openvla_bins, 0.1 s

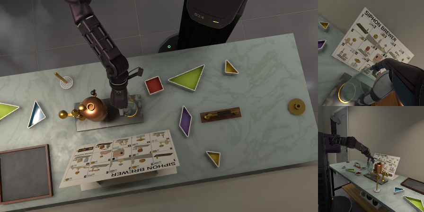R -131 -10 1108, 0 17 98, -3 98 -17, 69, tips 13 -1 105, 20 83 106, 5 78 106, -9 35 47, -18 35 43. Base. Camera 1266, 0 -18 -98

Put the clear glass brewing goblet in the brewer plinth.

128 128 130 128 128 128 173 128 128 128 128 128 128 128 128 128 128 128 128 128 128 128 128 128 128
